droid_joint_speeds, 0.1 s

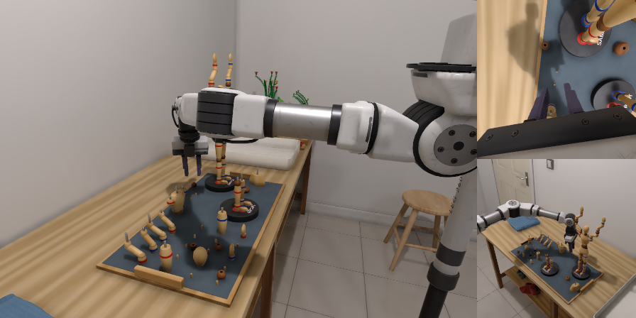R joints -9 93 100 66 80 75 11, 832 -283 112, 2 -12 -99, -92 -38 2, 30. Torso joints 669. Base. Camera 395 523 486, 30 -89 -34, -94 -33 1

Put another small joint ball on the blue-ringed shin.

[0.68, -0.24, 0.07, -1.01, 0.08, -0.23, -0.63, 0.73, 0.000, 0.000, 0.000, 0.00]
